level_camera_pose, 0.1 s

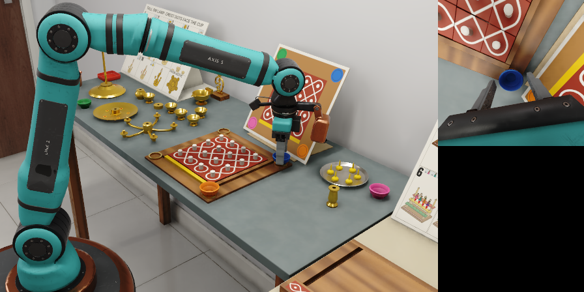R 172 664 1221, 0 100 0, 24 -1 97, 66. Camera 703, 0 46 89, 100 0 0
R543666555500600500524499597066

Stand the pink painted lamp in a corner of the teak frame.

R545659553500600501516499599066
